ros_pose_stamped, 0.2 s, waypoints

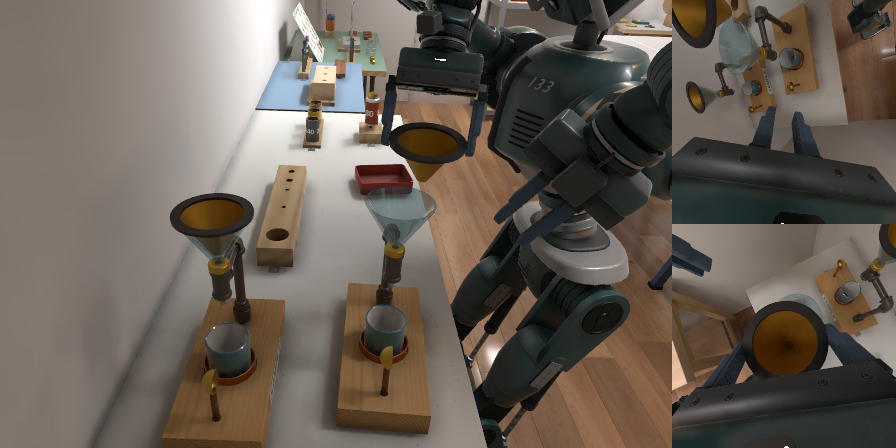R 356 230 403, 18 48 -86, 94 -33 1, 106. L 299 414 382, 41 -32 -85, -66 54 -52, 24. Base. Camera 552 863 669, -9 -84 -53, -100 9 3
right_pose: {position: {x: 0.3564, y: 0.2299, z: 0.4031}, orientation: {x: -0.786, y: -0.559, z: -0.219, w: 0.150}}
right_gripper: {position: 0.1058}
left_pose: {position: {x: 0.2987, y: 0.4144, z: 0.3821}, orientation: {x: -0.415, y: 0.869, z: -0.242, w: 0.119}}
left_gripper: {position: 0.0243}
base: {forward: 0.0000, left: 0.0000, turn_left: 0.000}

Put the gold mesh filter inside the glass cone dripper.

right_pose: {position: {x: 0.3616, y: 0.2339, z: 0.4005}, orientation: {x: -0.784, y: -0.556, z: -0.226, w: 0.158}}
right_gripper: {position: 0.1021}
left_pose: {position: {x: 0.2986, y: 0.4143, z: 0.3822}, orientation: {x: -0.415, y: 0.869, z: -0.242, w: 0.119}}
base: {forward: -0.0001, left: 0.0000, turn_left: 0.000}
